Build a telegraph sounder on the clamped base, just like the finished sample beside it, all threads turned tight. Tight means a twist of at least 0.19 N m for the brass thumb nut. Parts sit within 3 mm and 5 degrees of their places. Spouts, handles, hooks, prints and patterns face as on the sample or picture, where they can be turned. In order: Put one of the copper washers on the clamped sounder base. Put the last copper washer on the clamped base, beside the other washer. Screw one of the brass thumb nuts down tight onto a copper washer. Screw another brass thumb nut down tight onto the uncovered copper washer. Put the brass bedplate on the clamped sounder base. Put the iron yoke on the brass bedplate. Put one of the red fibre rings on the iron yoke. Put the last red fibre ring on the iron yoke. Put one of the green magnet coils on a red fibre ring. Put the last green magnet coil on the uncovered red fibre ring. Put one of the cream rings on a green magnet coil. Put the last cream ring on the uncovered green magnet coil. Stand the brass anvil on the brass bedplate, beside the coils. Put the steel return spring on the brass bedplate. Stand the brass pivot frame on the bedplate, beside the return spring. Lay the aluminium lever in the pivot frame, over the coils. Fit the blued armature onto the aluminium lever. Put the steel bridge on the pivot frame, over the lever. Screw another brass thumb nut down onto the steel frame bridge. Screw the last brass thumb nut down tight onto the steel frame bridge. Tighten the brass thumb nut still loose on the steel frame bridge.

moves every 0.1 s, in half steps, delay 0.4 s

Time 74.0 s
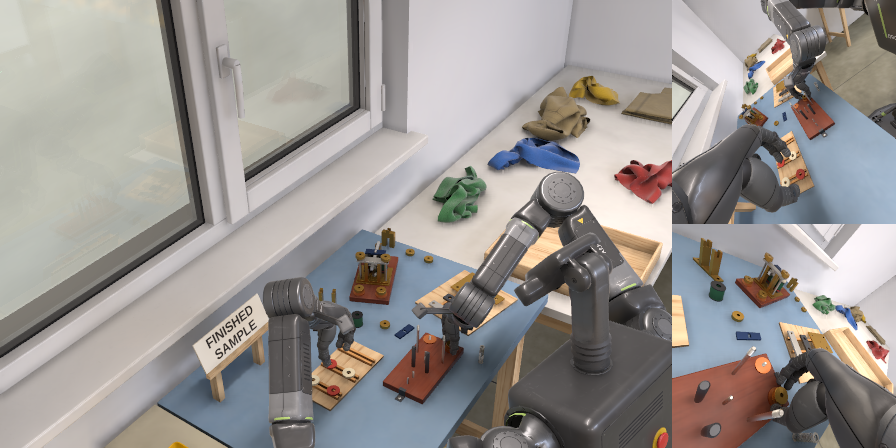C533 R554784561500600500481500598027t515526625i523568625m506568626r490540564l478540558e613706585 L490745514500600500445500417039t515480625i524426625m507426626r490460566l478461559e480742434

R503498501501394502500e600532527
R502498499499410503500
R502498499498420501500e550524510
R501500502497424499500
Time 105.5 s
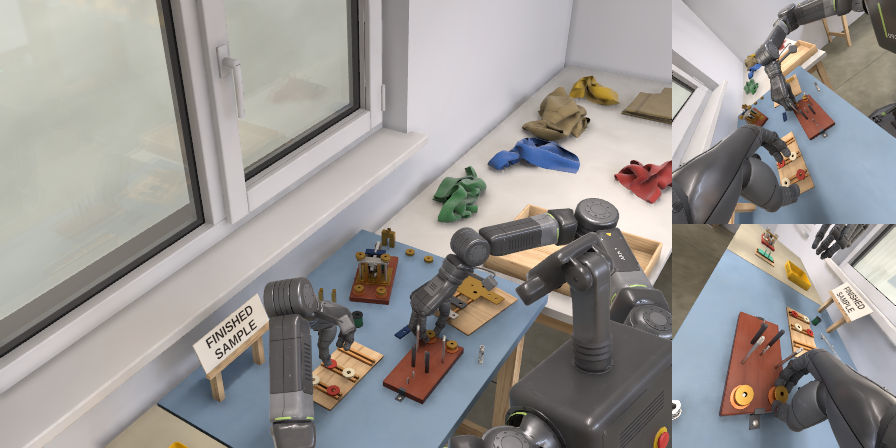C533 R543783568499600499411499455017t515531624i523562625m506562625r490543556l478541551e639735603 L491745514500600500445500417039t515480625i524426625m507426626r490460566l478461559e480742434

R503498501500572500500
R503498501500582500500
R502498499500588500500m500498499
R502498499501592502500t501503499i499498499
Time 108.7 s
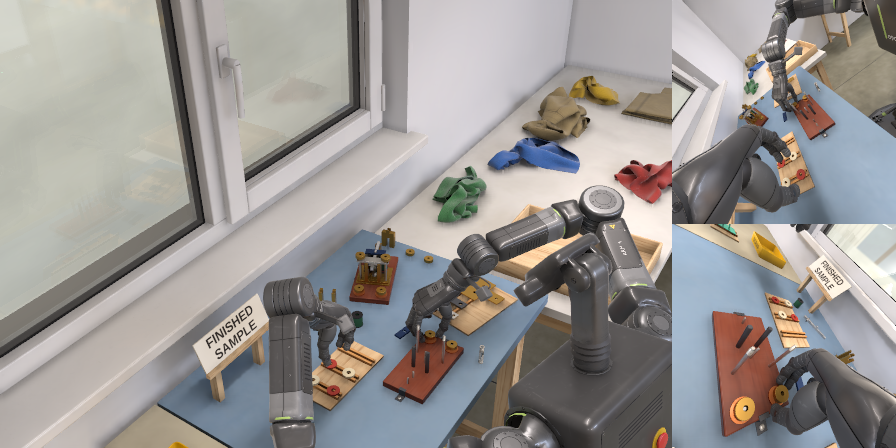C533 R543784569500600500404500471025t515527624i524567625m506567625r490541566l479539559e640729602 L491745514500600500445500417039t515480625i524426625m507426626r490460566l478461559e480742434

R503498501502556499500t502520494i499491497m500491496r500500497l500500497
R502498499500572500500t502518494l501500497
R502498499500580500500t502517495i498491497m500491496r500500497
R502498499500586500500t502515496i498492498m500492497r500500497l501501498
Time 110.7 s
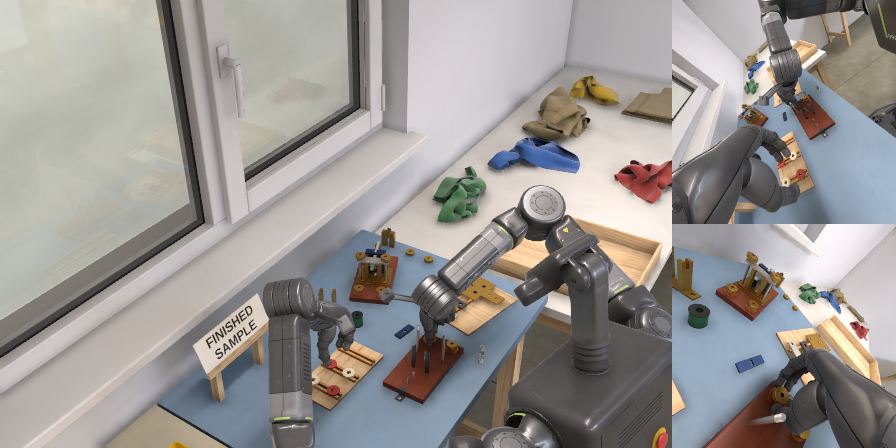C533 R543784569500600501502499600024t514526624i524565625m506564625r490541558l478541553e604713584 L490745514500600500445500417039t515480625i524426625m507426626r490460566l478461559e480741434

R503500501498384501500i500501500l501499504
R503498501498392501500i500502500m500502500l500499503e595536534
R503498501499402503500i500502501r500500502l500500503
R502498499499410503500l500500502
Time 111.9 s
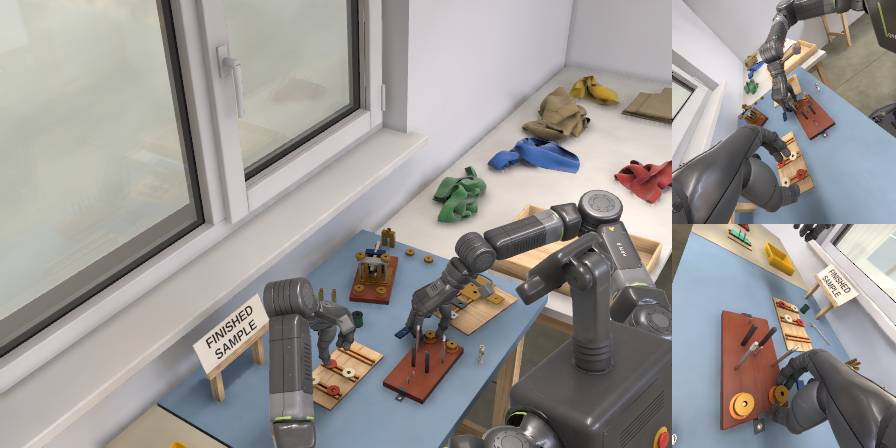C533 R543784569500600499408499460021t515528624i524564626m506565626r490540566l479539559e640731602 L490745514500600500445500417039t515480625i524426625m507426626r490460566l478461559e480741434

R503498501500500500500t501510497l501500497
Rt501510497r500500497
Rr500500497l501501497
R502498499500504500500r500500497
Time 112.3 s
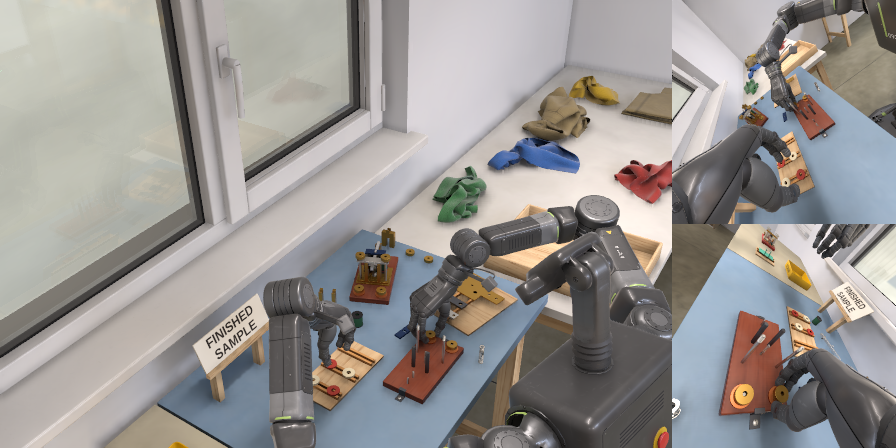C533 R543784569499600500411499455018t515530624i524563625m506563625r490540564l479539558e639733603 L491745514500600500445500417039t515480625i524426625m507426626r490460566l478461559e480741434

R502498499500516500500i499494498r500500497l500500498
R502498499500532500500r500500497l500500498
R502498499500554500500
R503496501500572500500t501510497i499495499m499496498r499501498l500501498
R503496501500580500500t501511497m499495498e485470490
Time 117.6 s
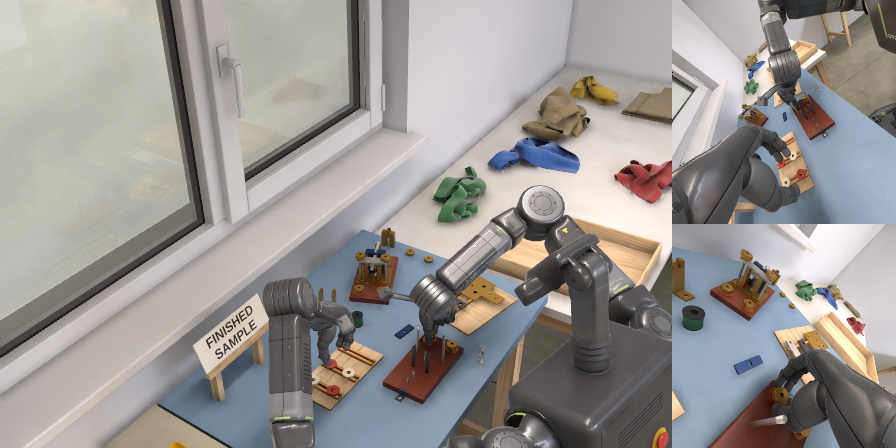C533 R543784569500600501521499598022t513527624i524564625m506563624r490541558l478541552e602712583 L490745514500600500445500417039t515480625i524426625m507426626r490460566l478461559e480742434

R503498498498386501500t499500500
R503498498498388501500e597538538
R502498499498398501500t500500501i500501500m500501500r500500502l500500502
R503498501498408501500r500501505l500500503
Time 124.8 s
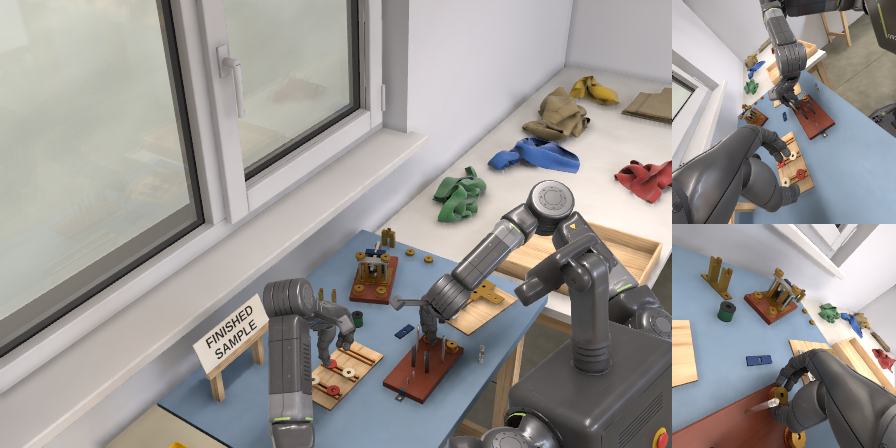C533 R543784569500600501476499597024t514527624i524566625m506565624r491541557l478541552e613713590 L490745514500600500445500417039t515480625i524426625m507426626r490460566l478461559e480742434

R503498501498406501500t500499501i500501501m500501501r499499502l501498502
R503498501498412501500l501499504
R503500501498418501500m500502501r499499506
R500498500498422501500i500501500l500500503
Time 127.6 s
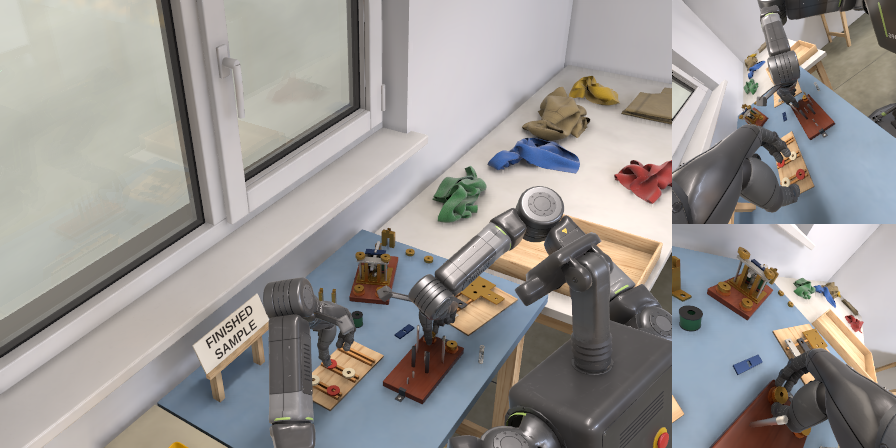C533 R543784569500600501531499595021t514528624i524564625m506564625r490541558l478541552e600714582 L490745514500600500445500417039t515480625i524426625m507426626r490460566l478461559e480742434

R502498499500484500500t501500499
R502498499500464500500
R503498501500432500500e543488521
R505498501498404501500t500499500i500501500r500500502l500499501
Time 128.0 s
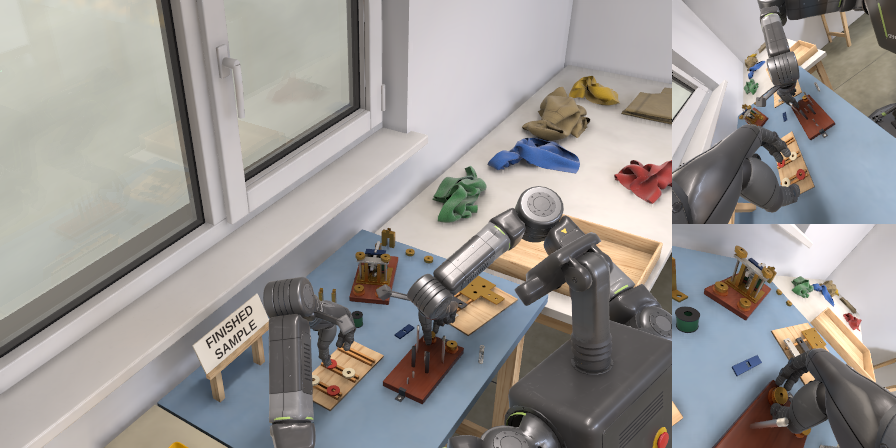C533 R543784569500600501530499595024t514526624i524565625m506566625r490541558l478541552e600714582 L490745514500600500445500417039t515480625i524426625m507426626r490460566l478461559e480742434

R504498500497390499500m500501500
R504498500500386500500i500501500l500500502e597516549
R502498499500386500500i500501500r500500502l501500502
R502498499500386500500t500500501i500501501m500501501e602534542
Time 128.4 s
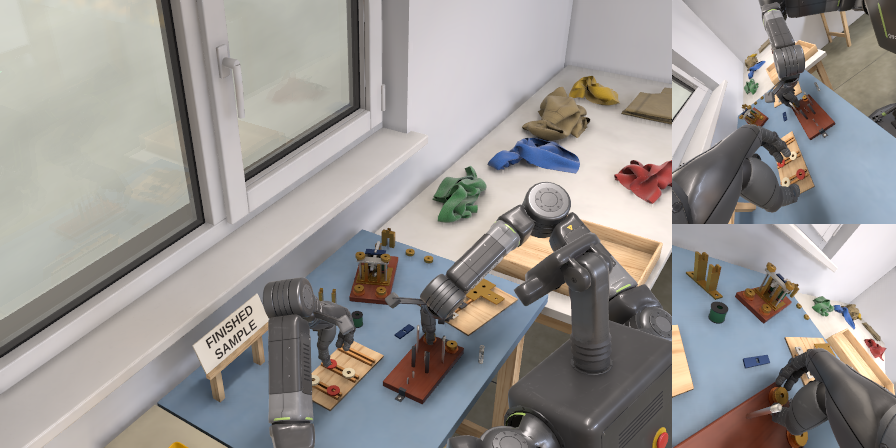C533 R543784569500600501485499599025t515526624i524565625m506566625r490541558l478541553e609713587 L490745514500600500445500417039t515480625i524426625m507426626r490460566l478461559e480742434

R503500501498398501500i500501501r500500502l500500502e587530530
R503498501499408503500r500500502l500500502e569520517
R502498499498414501500
R502498499498420501500r500500502l500500502
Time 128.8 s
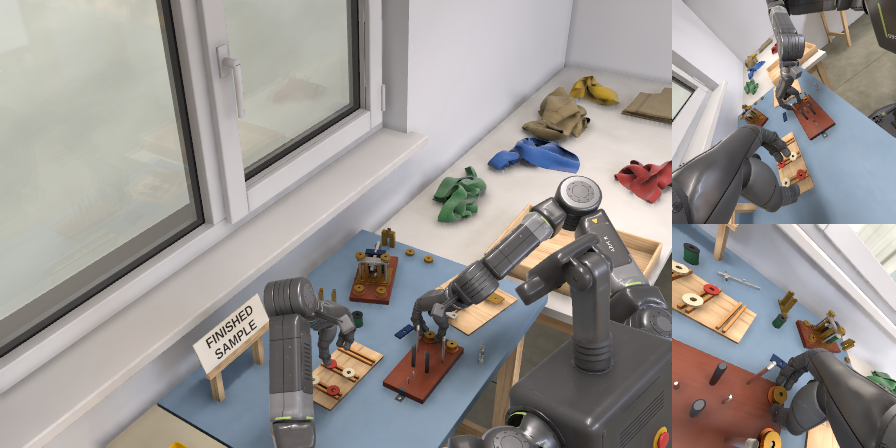C533 R543784569501600501417500556027t515525624i524567625m506567625r490540561l479540555e629717597 L491745514500600500445500417039t515480625i524426625m507426626r490460566l478461559e480742434

R501498502498422501500r500500502
R501498502498430501500t500505500i500495500m500495500r500500503l501499502e503560517
R503498501498442501500t500507499i499496499m500496499
R504498500501466502500t500502500i500498500m500498500
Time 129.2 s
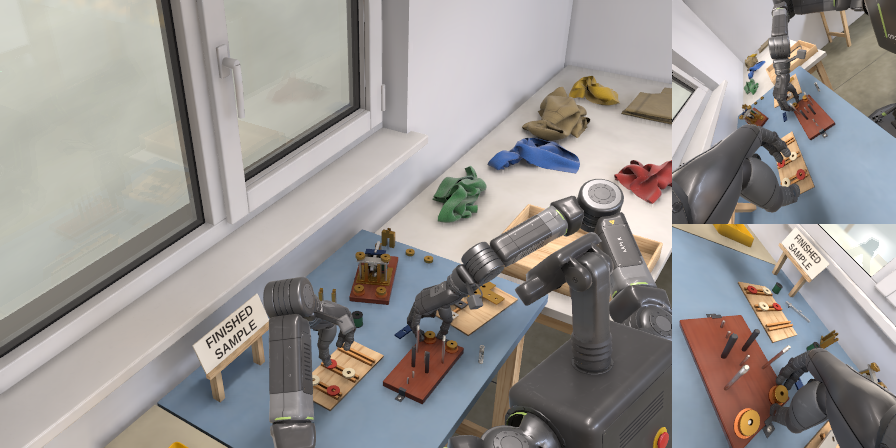C533 R543784568500600500400500497027t515526625i524568626m506568626r490540563l478540557e639723600 L491745514500600500445500417039t515480625i524426625m507426626r490460566l478461559e480742434

R502498499501500502500t500504499i499497499m500498499
R502498499500532500500t500508498i499494499m500496499r500500498l500500498
R502498499500558500500t501513496i499492498m500494498r500500497
R503498501502572499500t501511497i499494498l501500497
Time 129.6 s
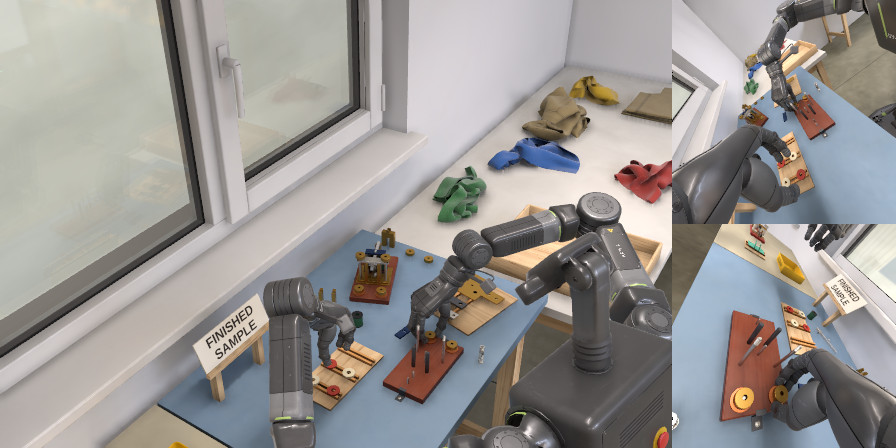C533 R543784569499600499409499458020t515529625i524565626m506564625r490540566l479539559e639732602 L490745514500600500445500417039t515480625i524426625m507426626r490460566l478461559e480742434

R502498499502576499500t501509497r500500497
R500498500500582500500t501508498i499495499m500496499l501500498
R501496502501588502500t501507498r499500497l500500498
R503496501501598502500t502508498r499500497l500500498
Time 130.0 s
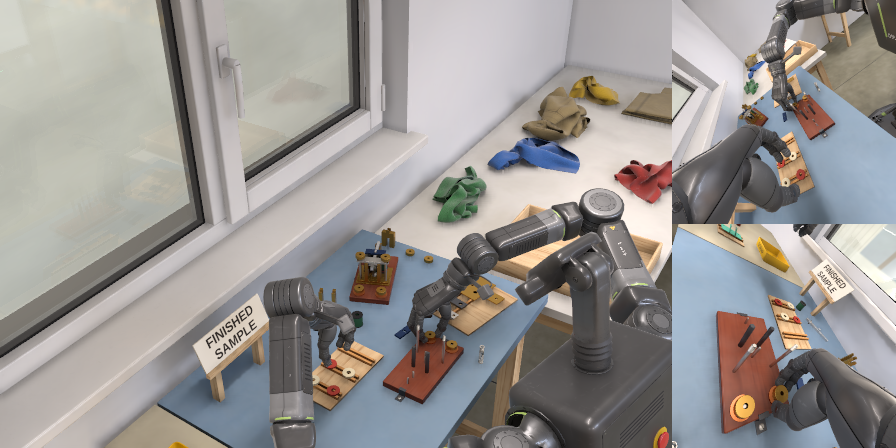C533 R543784569500600500400500492018t515531624i524563625m507563625r491540563l479539557e640726601 L491745514500600500445500417039t515480625i524426625m507426626r490460566l478461559e480742434

R502498499500608500500i499496499m499497499l500500498
R500498500500616500500t501506499i499497499m499498499r500501497l500501498e398466461
R501496502500616500500r500501498
R503496501500616500500t501506499i500498499m500499499r500502499l500501499e399484448
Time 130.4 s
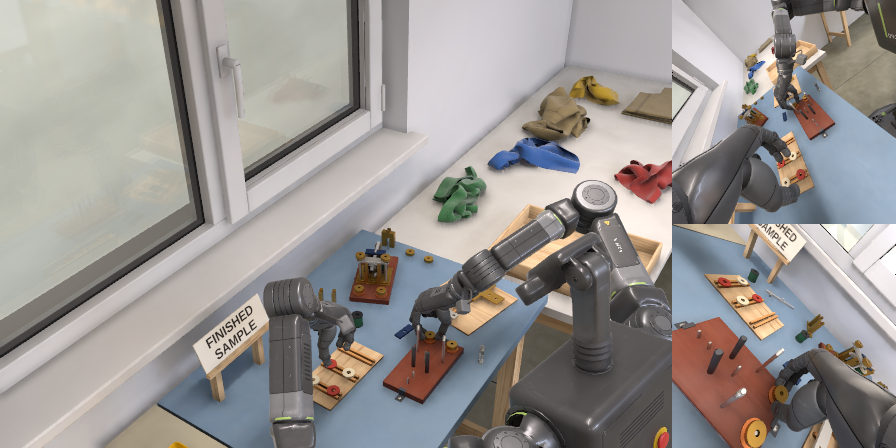C533 R543784569500600500420499560018t515530624i524563626m507563625r490540559l479539554e631720598 L490745514500600500445500417039t515480625i524426625m507426626r490460566l478461559e480742434

R503498501500614500500t501505499l500501500
R503498501502596499500t501502499i500499500r500500501
R503498501500564500500t501500500i500501500m500500501r500499500l500499500e456496468
R503498501500524500500t501499500m500501500e484478477
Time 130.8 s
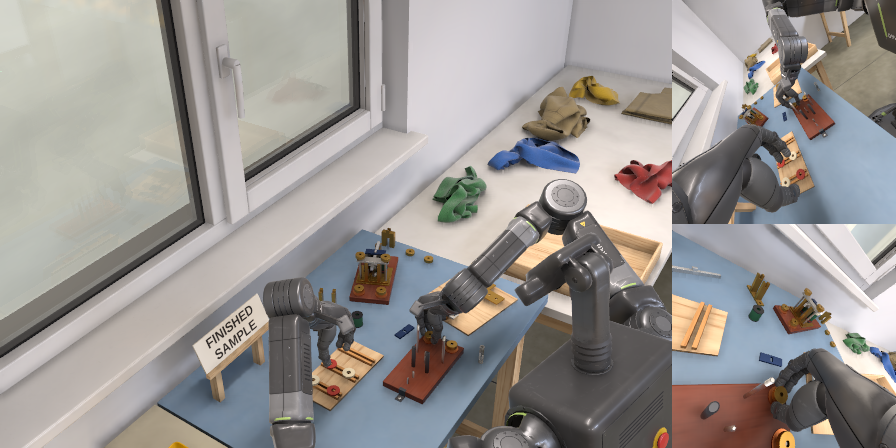C533 R543784569500600500480500598019t515529625i523562625m506562625r490541557l479541552e610715589 L490745514500600500445500417039t515480625i524426625m507426626r490460566l478461559e480742434

R503496501499488498500t501499500i500502500m500502500
R503498498497446499500t501498500i500503500m500503500e532482511
R504502500497410499500t500498500i500504500m500504500
R503498501498390501500r500500502l501500502e584512552
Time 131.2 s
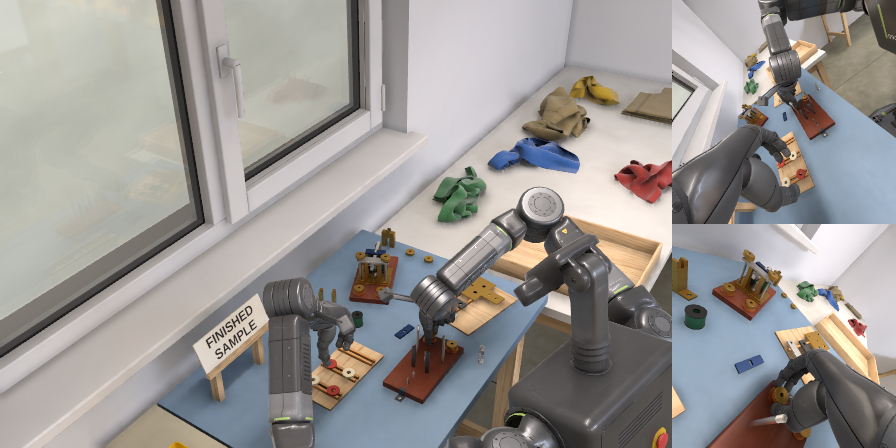C533 R543784569500600501527499596021t514527625i524563625m506563625r490541558l478540552e600714583 L490745514500600500445500417039t515480625i524426625m507426626r490460566l478461559e480742434

R503498501500384500500t501500500i500502500r500499504
R503498498500384500500l501499505
R503498498498386501500r500498503l500499504e603534544
R502498499498392501500r500500502l500500504
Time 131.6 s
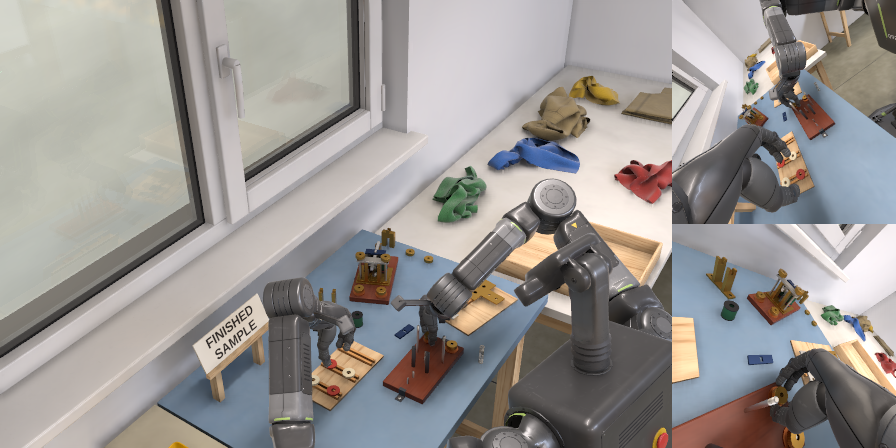C533 R543784569500600500472500596027t515525625i524567625m506567625r490541558l478540553e612712589 L490745514500600500445500417039t515480625i524426625m507426626r490460566l478461559e480742434

R503498501499402503500r500500502l500500502
R503498501498412501500r500500502l500500502
R501498502498418501500r500500502e536530514
R500498500498420501500
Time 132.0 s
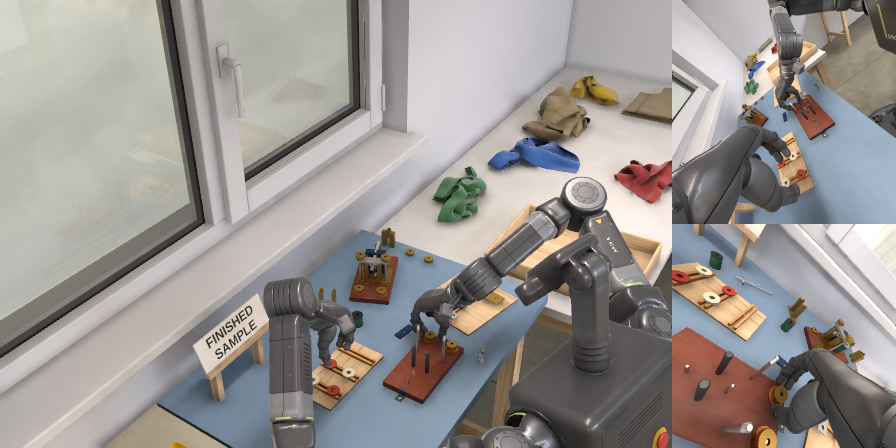C533 R543784569501600501411500545028t515525625i524568625m506568625r490539563l479539558e632719598 L491745514500600500445500417039t515480625i524426625m507426626r490460566l478461559e480742434

R502498499498426501500t500504499i500497500m500497500r500501502
R503498501499440503500t500506499i500496500m500496500
R503498501499460503500t499505500i500496500m500496500
R502498499500494500500t500504500i500499500m500499500r500500499l501500499
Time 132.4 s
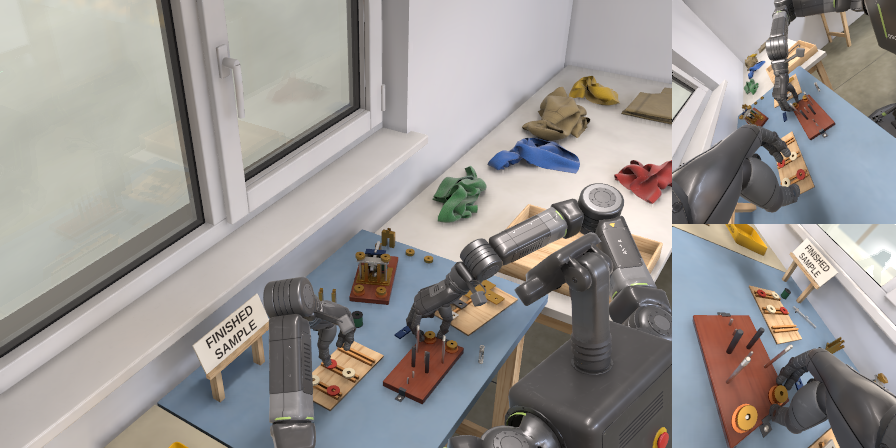C533 R543784569500600500402500479027t516525625i524568625m506567625r490539565l478539560e640726601 L490745514500600500445500417039t515480625i524426625m507426626r490460566l478461559e480742434

R502498499502526499500t501512496i499495498m500496498r500500497l501500498
R502498499502552499500t502521492i498491497m500492496l501500497
R502498499500568500500t502519494r500500497
R502496499501576502500i499491497m500492497r500500497l501500497e488470491
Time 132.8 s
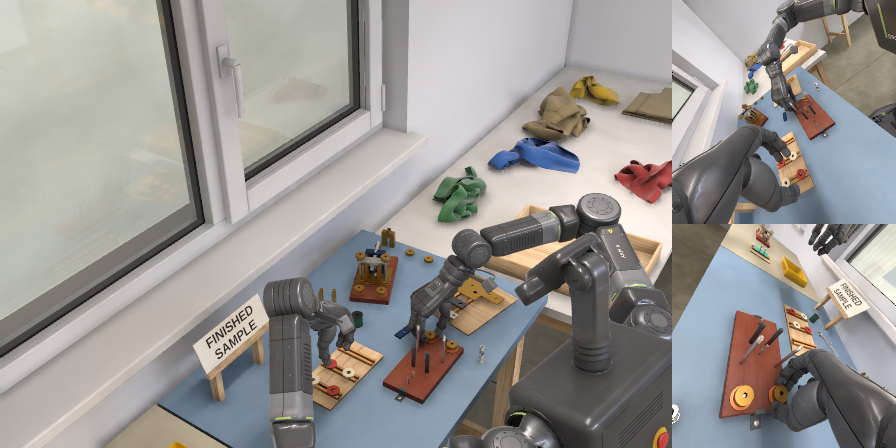C533 R543784569499600499409499459020t516529625i524565625m506564625r490540566l479539560e639731602 L491745514500600500445500417039t515480625i524426625m507426626r490460566l478461559e480742434

R500496500501582502500r500500497
R500496500500588500500r500500497l500500498
R500496500500596500500t502516495i498492498m500494498r500500497l500500498
R500498500500608500500t502515495i498493498l500500498
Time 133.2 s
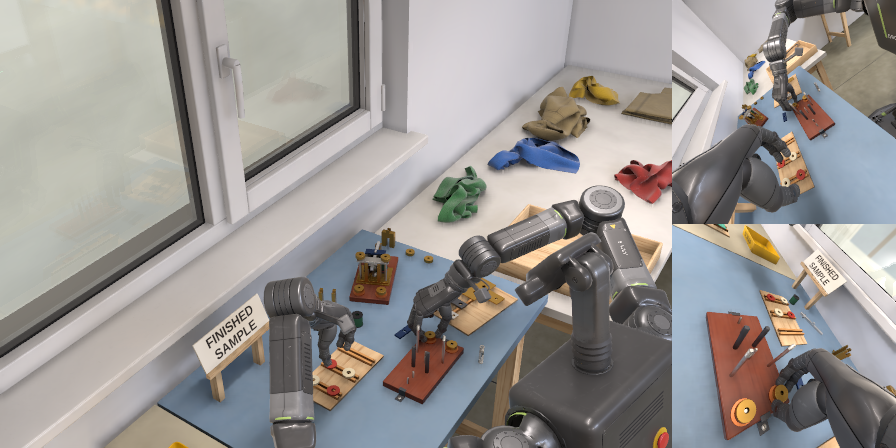C533 R543784569500600500400499510017t515532624i524564625m506563624r491540562l480539556e639725601 L491745514500600500445500417039t515480625i524426625m507426626r490460566l478461559e480742434

R500496500501614502500r499501498l500501498e397462459
R501496502502616499500t502514496i499494499m499495499
R501496502502618499500l500501499
R501498502502618499500t502514496i499495499m500496498r500501499l500501499e403500451
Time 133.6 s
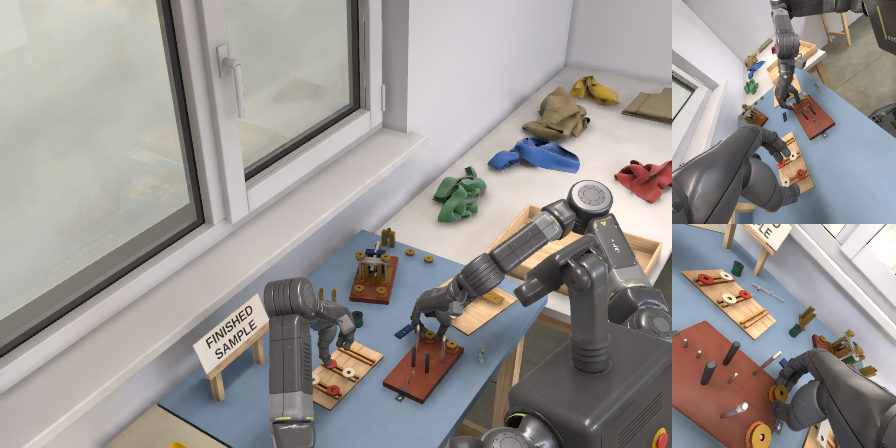C533 R543784568500600500424500565017t515531624i523563625m506563624r491540559l479539553e627719597 L491745514500600500445500417039t515480625i524426625m507426626r490460566l478461559e480742435

R501496502502602499500t501507498i500498499m500498499
R503496501500570500500t501500500i500501500m501500500r500500501l500499500e453496468
R504496502500540500500t501499500m500501500r500499501l500499501
R505496501499518498500t502499500i500502500m500502500
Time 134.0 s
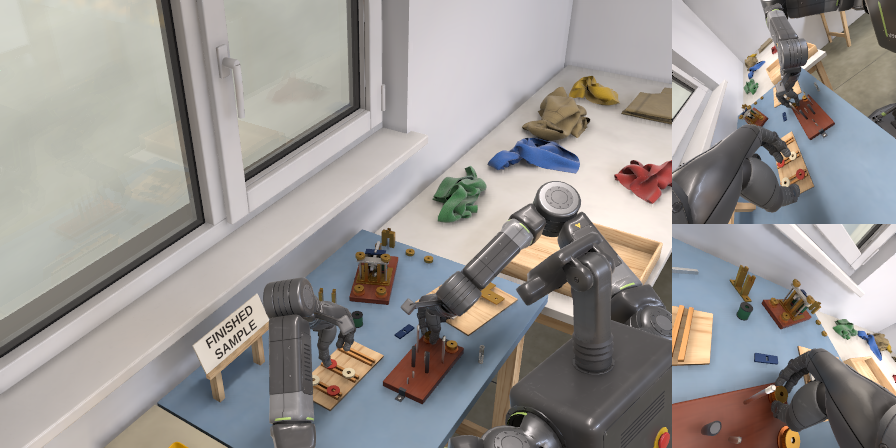C533 R543784568499600501496499600018t515530624i523563625m506562625r490541557l479541552e606715587 L490745514500600500445500417039t515480625i524426625m507426626r490460566l478461559e480742434

Rt502500500i500503500m500502500
Rt501500500m500503500
R502500499
Rt501500499m500501500
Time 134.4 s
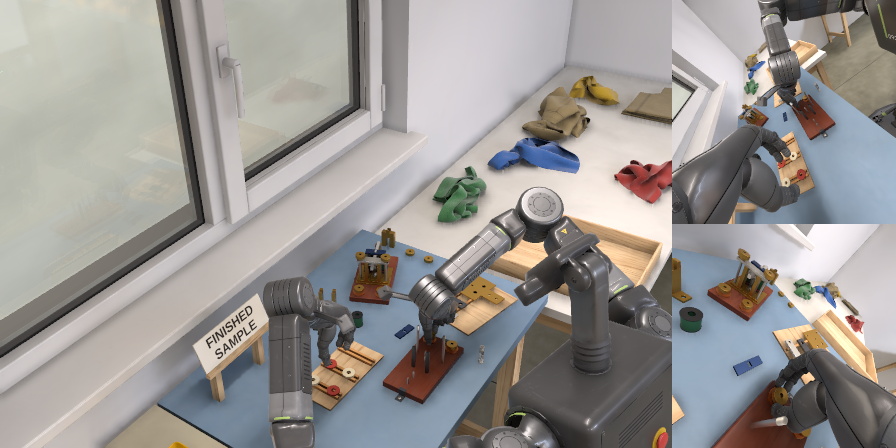C533 R543784569500600501531499595022t514527624i523564625m506564625r490540558l478540552e600715583 L491745514500600500445500417039t515480625i524426625m507426626r490460566l478461559e480742434

hold
Rt501500499
Rt501500500
hold
hold
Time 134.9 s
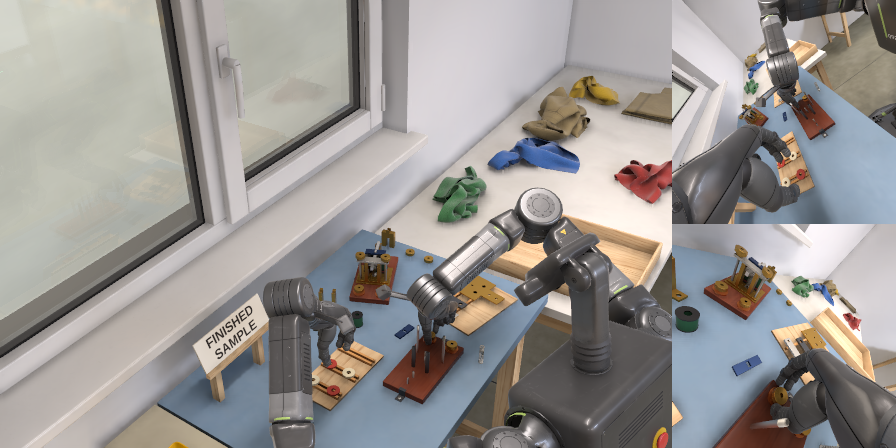C533 R543784569501600501531499595026t515526624i523566625m506566625r490540558l478540552e600715583 L490745514500600500445500417039t515480625i524426625m507426626r490460566l478461559e480742434

R502498499500484500500
R502498499500464500500e520492509
R503496501501432502500i500501500m500501500r500500502l501500502
R504496502498404501500t499500500r500500504l501499504e570490535
R504498500498388501500i500501500r500499504l500499503
R504498500500386500500m500501500r500500502
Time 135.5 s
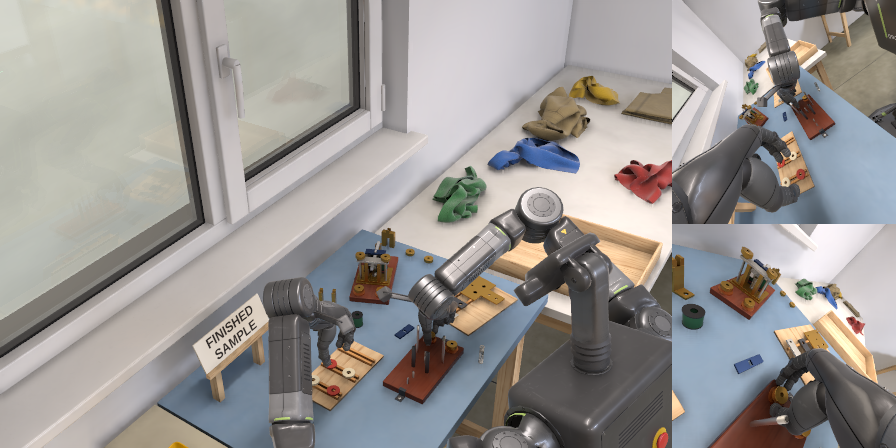C533 R543784568501600501519499598026t516526624i523566625m506566625r490540558l478540552e601715584 L490745514500600500445500417039t515480625i524426625m507426626r490460566l478461559e480742434

R504498500500386500500r500500502l500500502e602526546
R503498501498386501500r500500502
R502498499498396501500r500500502l501500502e586528528
R503498501499408503500r500500502l501500502e566522517
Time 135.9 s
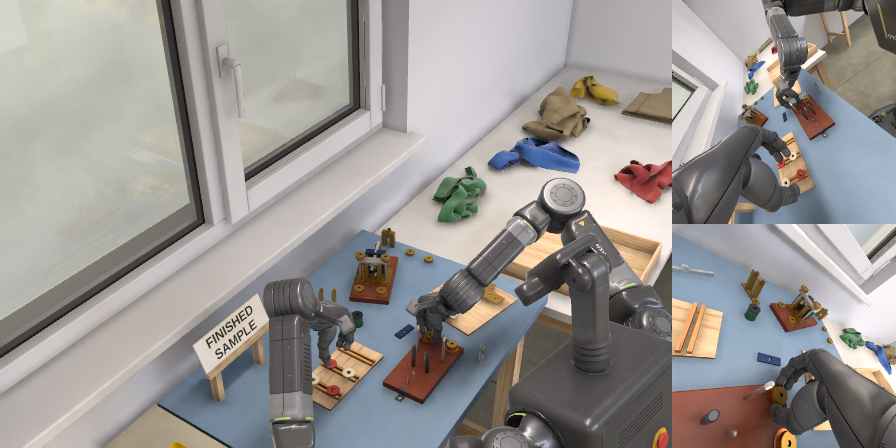C533 R543784569500600501438500579027t515526624i523567625m506568625r490540562l478539556e618715593 L491745514500600500445500417039t515480625i524426625m507426626r490460566l478461559e480742434

R503498501499416503500
R501498502498420501500i500501500r500501501
R501500502498422501500
R500498500498430501500t500503500i500496500m500496500e500560516
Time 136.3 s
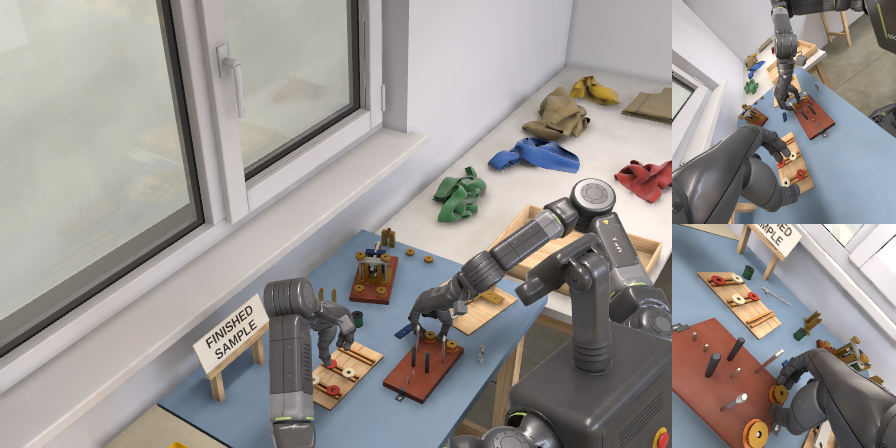C533 R543784568500600501403500526027t515526624i523567625m506568625r490540565l479539558e636720599 L491745514500600500445500417039t515480625i524426625m507426626r490460566l478461559e480742434

R503498501500444500500i500496500
R503498501500466500500t500503500i500496500m500496500
R502496499501498502500t500503500i501500500
R503498498501532502500t501505499i500497499m500498499
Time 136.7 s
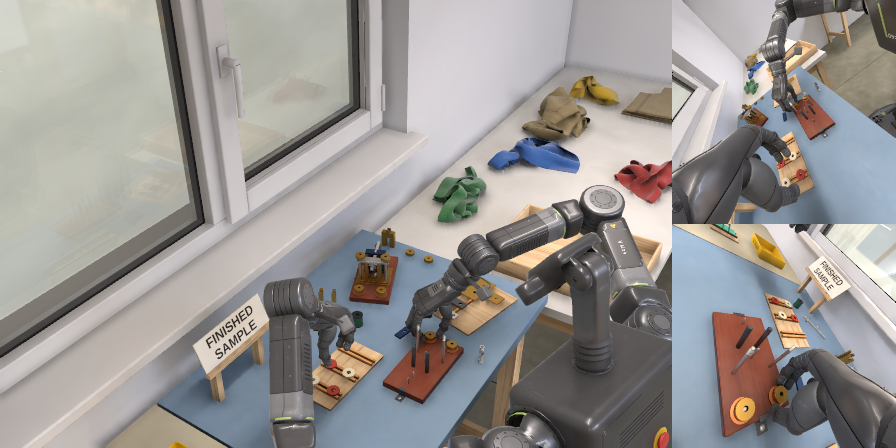C533 R543784569499600499404499471026t515526624i523567625m506567625r490540566l479539559e640729602 L490745514500600500445500417039t515480625i524426625m507426626r490460566l478461559e480742434

R503498498500558500500t501511497i499494498m500495498r500500497l500500498
R502498499500574500500t502511497
R502498499502580499500t502512497i499494499m500494498r500500497l501500497
R502498499500586500500t502513496i499493498m500493497r500500497
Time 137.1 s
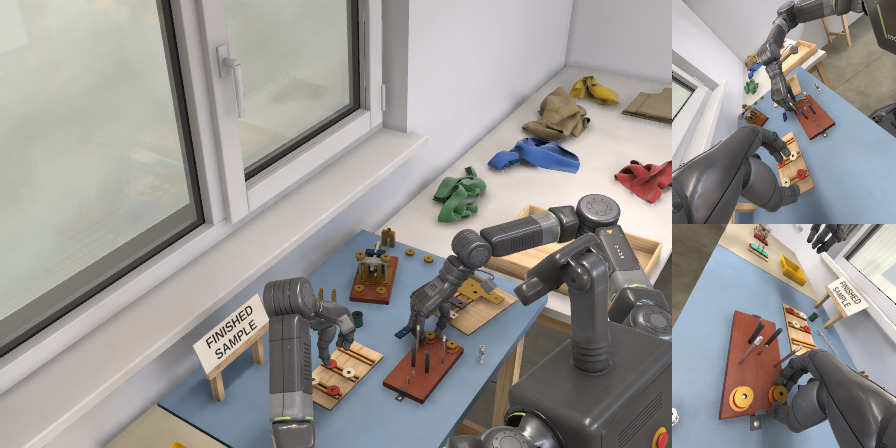C533 R543784569499600500406499467020t515529624i524564625m506564625r490540566l479539559e640731602 L491745514500600500445500417039t515480625i524426625m507426626r490460566l478461559e480742434

R500498500500590500500t502516495i499492498m499492497l501501497
R500498500500598500500r500500497
R500496500501608502500t503518494i498490497m499491496l500500498
R500496500501616502500t503517495i498491498m500492498r500501497l500500498e397466459
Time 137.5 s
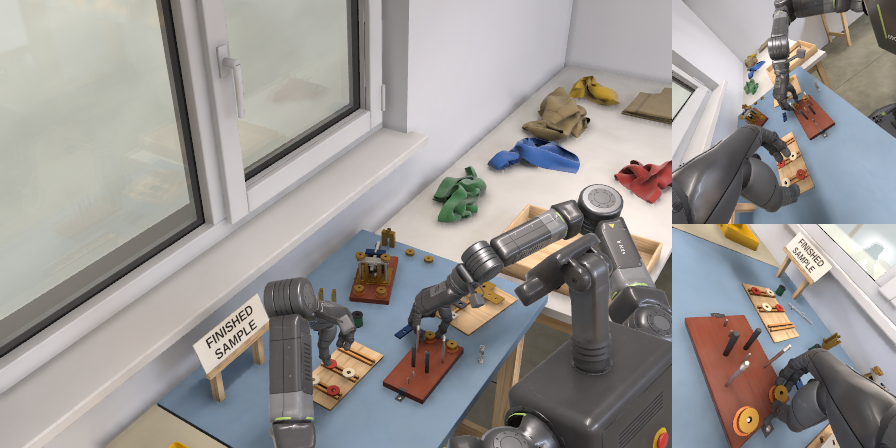C533 R543784569500600500402500522018t514531623i524564625m506563625r490540562l479539556e637723600 L491745514500600500445500417039t515480625i524426625m507426626r490460566l478461559e480742434

R501496502500616500500t502516495i499492498m500493498
R501496502502616499500t502514496i499494498m500495498l500501498e400484450
R501498502502616499500t502512497i499496499m500496498r499501499
R503498501500592500500t501505499i499498500m500498500l500500501
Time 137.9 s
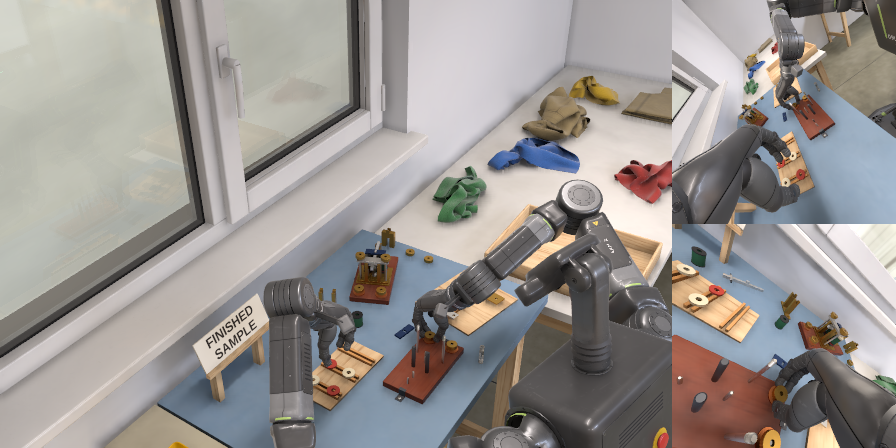C533 R543784568499600500444500583017t514530624i524562625m505561624r491540559l479540553e620717594 L490745514500600500445500417039t515480625i524426625m507426626r490460566l478461559e480742434

R503498501499560498500t501500500i500501500m500501500r500500501e461498474
R503498501499520498500t501499500i500501500e488476479
R502498499499484498500t501499500i500502500m500502500
R503498498497442499500t501499500i500503500m500502500e537484515
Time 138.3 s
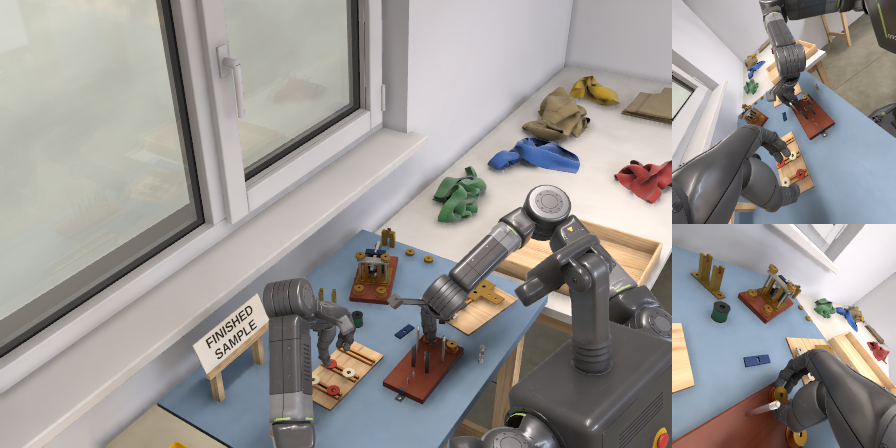C533 R543784569499600501517499598018t513529624i523562625m506562625r490542557l479540552e602717585 L490745514500600500445500417039t515480625i524426625m507426626r490460566l478461559e480742434

R503498501497408499500t501498500i500503500m500503500
R504498500500388500500t501499500i500503500m500503500
R504498500500386500500r500499500
R504498500498384501500r500500502l500500502
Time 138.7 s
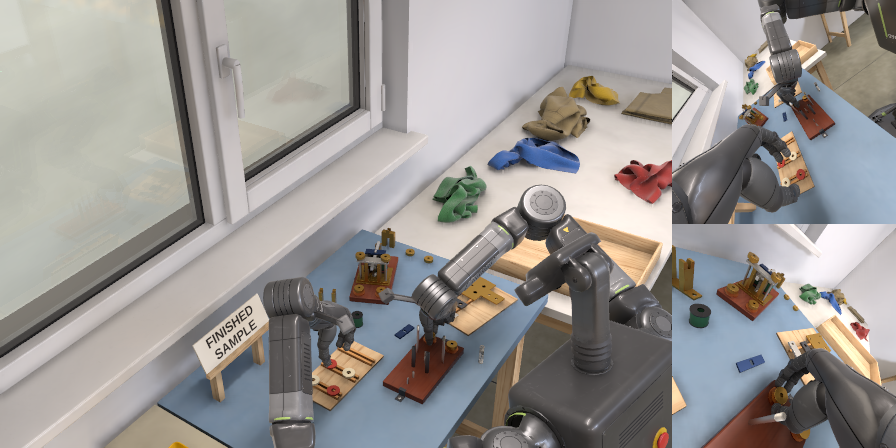C533 R543784569500600501509499600022t514527624i524564625m506564625r490541558l479540553e604713584 L490745514500600500445500417039t515480625i524426625m507426626r490460566l478461559e480742434

R502498499498386501500i500501500m500501500r500500503l500500503
R502498499498392501500r500500504l500500503e593540535
R503498501498404501500r499500503l500500503
R503498501498412501500m501501500r499500503
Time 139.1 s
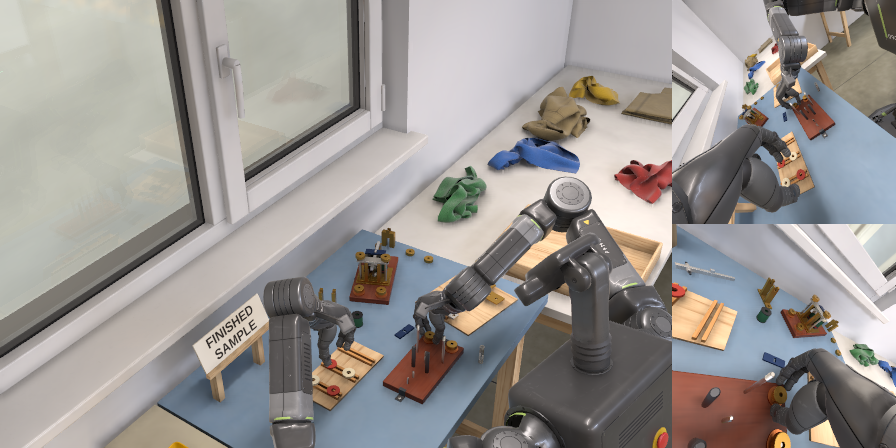C533 R543784569501600500434500575026t515526624i524567625m506567625r490541559l479540554e623716595 L491745514500600500445500417039t515480625i524426625m507426626r490460566l478461559e480742434

R502498499498416501500r500500502l500500502e533532513
R500498500498422501500r500500502
R501498502499428503500t500504500i500496500m500496500r500499502l501499502
R503498501499442503500t500505500i500495500m500495500
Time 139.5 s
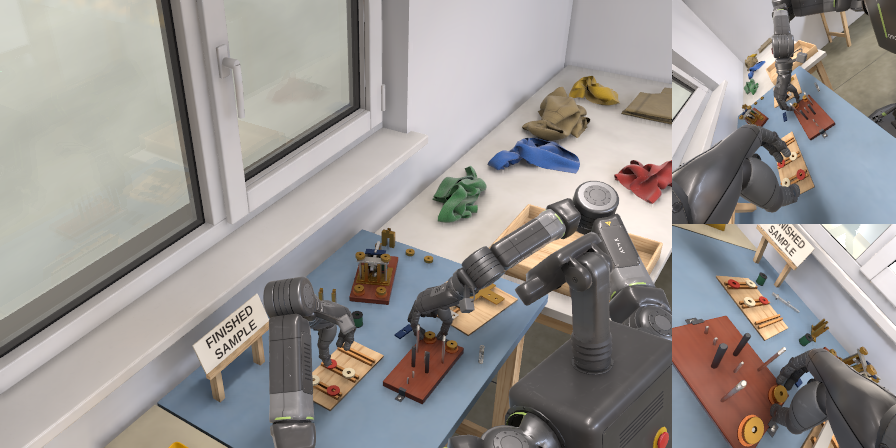C533 R543784569500600501401500512027t515526624i524568625m506568625r490541563l478540557e638724600 L491745514500600500445500417039t515480625i524426625m507426626r490460566l478461559e480742434

R503498501498464501500t500501500i500499500m500499500
R502498499500498500500t501509498i500496499m500497499r500500499l500500499
R502498499502528499500t502515496i499493498m499494498r500500497l500500497
R502498499502556499500t501511497i499495498m499496498l501500497
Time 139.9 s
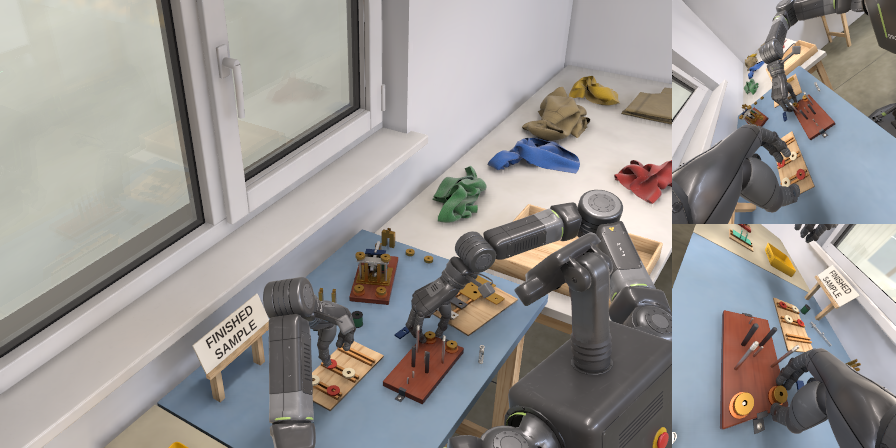C533 R543784569499600499408499460021t515529624i524565625m507564625r490540566l479539560e640731602 L490745514500600500445500417039t515480625i524426625m507426626r490460566l478461559e480742434

R502498499500572500500t502511497m500496498r500500497l501501497
R502498499501580502500i499495499r500500497l501501497e486470492 Le499502503
R500498500501584502500r500500497
R500496500500588500500t502512496i499493498m500495498r500500497l500500498
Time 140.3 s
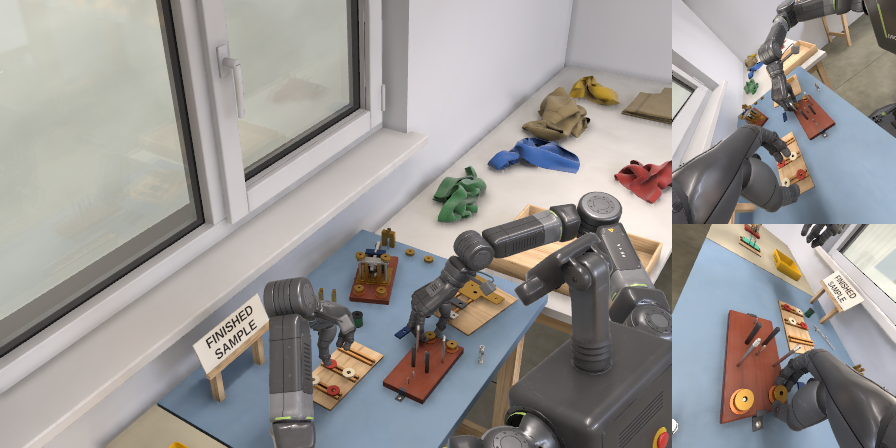C533 R543784569500600500403500477018t515531624i524564625m506563625r490540563l479539557e640729602 L491745514500600500445500417039t515480625i524426625m507426626r490460566l478461559e480742434

R500496500500598500500t502514496r500501497l500500498
R500498500500608500500l500500498e410464470
R500496500501616502500t502515495i499493498m499494498r500501498l500501498
R501496502502618499500r500501498e389474450
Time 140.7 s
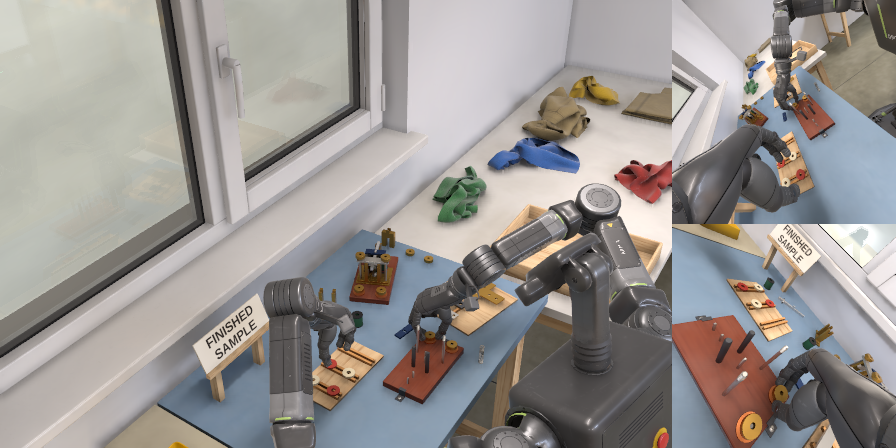C533 R543784569500600500407500536018t515531624i524564625m507563624r490540560l479540554e634723600 L491745514500600500445500417039t515480625i524426625m507426626r490460566l478461559e480742434

R501496502502616499500
R501496502502616499500t503514496i499495499m500496499l500501499e409496452
R503496501500594500500t501506499i500498500m500498500e431492455
R503496501500564500500t501500500i500501500m500501500r500500501l500500501e458484464
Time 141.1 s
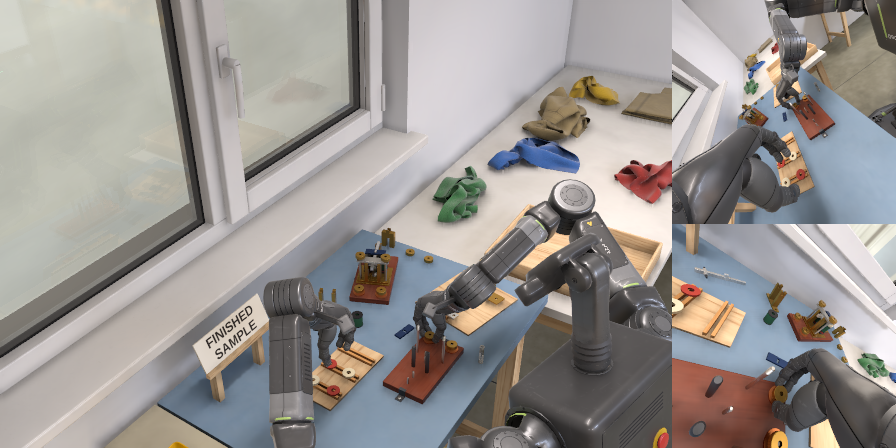C533 R543784568500600500460500592017t514530624i524563625m506562624r490541557l478541552e615717592 L490745514500600500445500417039t515480625i524426625m507426626r490460566l478461559e480742434

R504496502499534498500t501499500i500501500l500499501
R503496501499514498500t501499500i500502500m500502500e488494488
Rt501499500i500503500m500502500
Ri500502500
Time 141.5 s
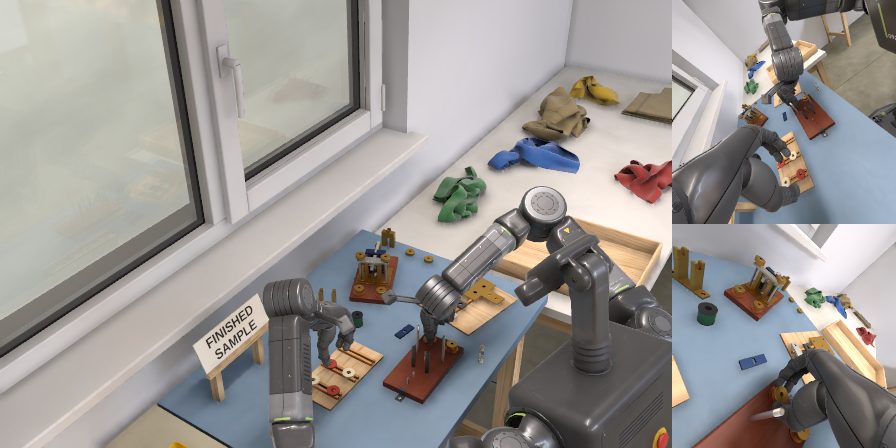C533 R543784569500600501525499597019t513529624i524563625m506563625r490541557l478541551e601715584 L490745514500600500445500417039t515480625i524426625m507426626r490460566l478461559e480742434

hold
hold
hold
R504498500500486500500
